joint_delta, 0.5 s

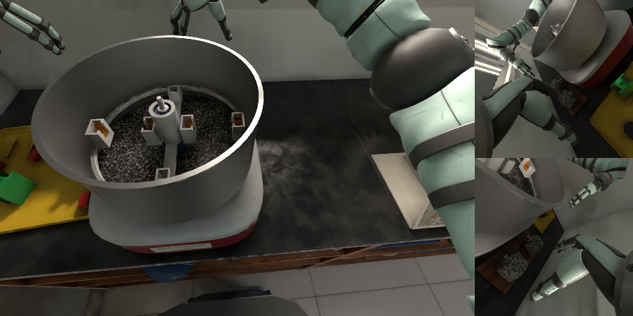R joints 108 29 -49 52 124 -93 -24, 667 21 222, 25 1 -97, -4 100 0, 81, tips 12 -10 103, 18 88 105, 4 89 105. L joints 84 70 -27 72 151 -121 -24, 596 318 243, 21 0 -98, 0 100 0, 81, tips 12 11 103, 17 -89 104, 3 -89 105. Torso joints 129. Base. Camera 225 -5 439, 55 -7 -84, -8 -100 3

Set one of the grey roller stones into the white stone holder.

R407447469505399632427500t500500500i500501500m500500500 L498500501501500501499500t500500501i500500500m500500500 B500500500
